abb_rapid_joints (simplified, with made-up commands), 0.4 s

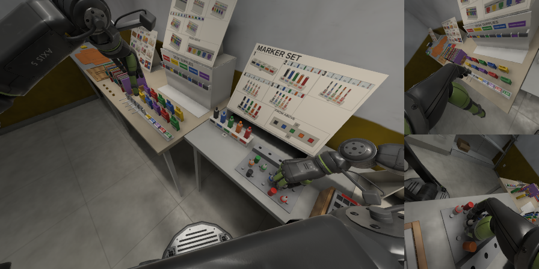R joints 39 115 -74 130 132 -40 -89, 210 -349 33, 0 0 -100, 26 97 -1, 20, tips 15 29 124, 24 65 125, 6 64 125, -10 40 66, -21 39 60. L joints 100 28 -70 90 -114 96 -123, 555 98 300, 0 0 -100, -100 0 0, 96, tips 15 12 123, 21 -106 124, 4 -106 125, -13 -107 122, -28 -104 102. Torso joints 377. Base. Camera 98 -19 523, 64 -14 -75, -21 -98 0
T_ROB_R: MoveAbsJ [38.7,114.7,-74.3,130.4,132.3,-40.3,-88.6], v10, fine, tool0;
T_ROB_R: g_MoveTo 20.3;
T_ROB_R: Set_thumb [15.1,29.1,124.4];
T_ROB_R: Set_index [23.8,64.7,125.3];
T_ROB_R: Set_middle [6.3,64.2,125.4];
T_ROB_R: Set_ring [-9.6,40.5,66.4];
T_ROB_R: Set_little [-21.4,39.0,60.1];
T_ROB_L: MoveAbsJ [100.2,27.6,-70.2,90.0,-113.7,96.1,-123.0], v10, fine, tool0;
T_ROB_L: g_MoveTo 96.0;
T_ROB_L: Set_thumb [15.1,12.0,123.1];
T_ROB_L: Set_index [21.1,-105.6,124.2];
T_ROB_L: Set_middle [4.0,-106.2,125.3];
T_ROB_L: Set_ring [-12.6,-106.9,121.5];
T_ROB_L: Set_little [-28.1,-104.4,102.2];
Set_torso [377.0];
Set_base [0.0,0.0,0.0];

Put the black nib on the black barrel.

T_ROB_R: MoveAbsJ [38.6,114.7,-74.5,130.4,132.2,-40.1,-88.8], v10, fine, tool0;
T_ROB_R: g_MoveTo 0.6;
T_ROB_R: Set_thumb [15.1,31.6,124.5];
T_ROB_R: Set_index [23.8,58.6,125.3];
T_ROB_R: Set_middle [6.3,59.2,125.4];
T_ROB_R: Set_ring [-9.7,40.5,66.7];
T_ROB_R: Set_little [-21.2,39.1,60.2];
